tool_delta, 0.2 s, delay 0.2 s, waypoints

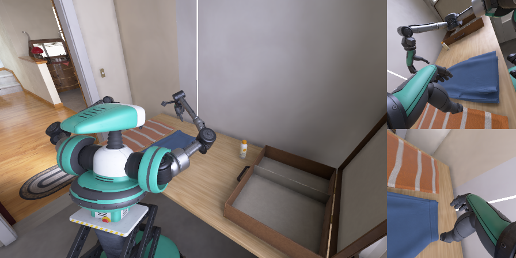R -101 583 1174, 19 98 6, -30 0 95, 78, tips 15 0 125, 21 93 125, 4 93 125, -13 93 122, -28 95 107. L -388 581 1025, 17 98 -3, -98 18 13, 78, tips 15 0 125, 21 -93 126, 4 -93 126, -13 -94 122, -28 -95 107. Base. Camera 785, -1 50 86, 100 1 0

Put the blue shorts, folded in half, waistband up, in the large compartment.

R507482507501501503499t500501500i500499500m500499500r500500500l500499500 L484490510500500497499t500500500i500500500m500500500r500500500l500500500 B500500500
